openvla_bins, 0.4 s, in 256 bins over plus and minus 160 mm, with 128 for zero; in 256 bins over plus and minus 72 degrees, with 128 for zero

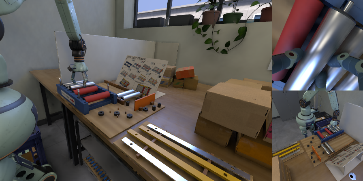R -359 -36 833, -2 96 28, -74 -20 65, 35, tips 0 -33 147, 16 16 144, -16 16 144. Base. Camera 1108, 6 -94 -34

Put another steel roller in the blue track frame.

128 128 128 128 128 128 103 128 117 131 143 136 132 113 135 131 128 128 128
